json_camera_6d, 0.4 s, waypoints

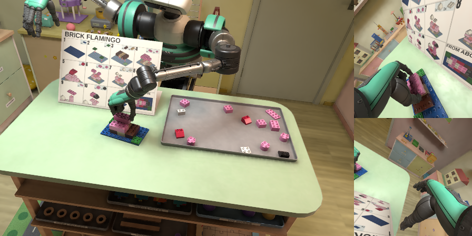R -481 -333 974, -7 77 63, -29 59 -75, 96, tips 15 -12 123, 21 106 124, 4 106 125, -13 107 122, -28 104 102. L -203 -10 990, -7 77 63, 94 25 -21, 38, tips 13 -11 124, 14 -83 125, 6 -45 63, -10 -43 56, -22 -42 51. Base. Camera 1499, 7 -77 -63
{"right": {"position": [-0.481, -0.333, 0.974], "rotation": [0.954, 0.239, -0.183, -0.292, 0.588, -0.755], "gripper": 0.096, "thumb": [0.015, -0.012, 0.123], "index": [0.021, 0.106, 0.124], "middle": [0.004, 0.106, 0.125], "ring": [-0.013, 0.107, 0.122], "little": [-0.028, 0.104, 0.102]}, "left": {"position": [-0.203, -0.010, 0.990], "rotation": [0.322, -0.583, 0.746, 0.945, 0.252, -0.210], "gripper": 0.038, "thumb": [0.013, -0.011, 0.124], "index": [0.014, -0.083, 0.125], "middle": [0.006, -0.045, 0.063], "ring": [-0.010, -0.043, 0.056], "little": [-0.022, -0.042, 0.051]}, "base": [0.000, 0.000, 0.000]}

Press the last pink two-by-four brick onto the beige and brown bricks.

{"right": {"position": [-0.481, -0.332, 0.974], "rotation": [0.953, 0.242, -0.181, -0.293, 0.588, -0.754], "gripper": 0.096, "thumb": [0.015, -0.012, 0.123], "index": [0.021, 0.106, 0.124], "middle": [0.004, 0.106, 0.125], "ring": [-0.013, 0.107, 0.122], "little": [-0.028, 0.104, 0.102]}, "left": {"position": [-0.206, 0.003, 0.997], "rotation": [0.322, -0.584, 0.745, 0.944, 0.252, -0.211], "gripper": 0.022, "thumb": [0.016, -0.045, 0.117], "index": [0.018, -0.050, 0.118], "middle": [0.006, -0.045, 0.063], "ring": [-0.011, -0.042, 0.056], "little": [-0.022, -0.042, 0.051]}, "base": [0.001, 0.000, 0.000]}
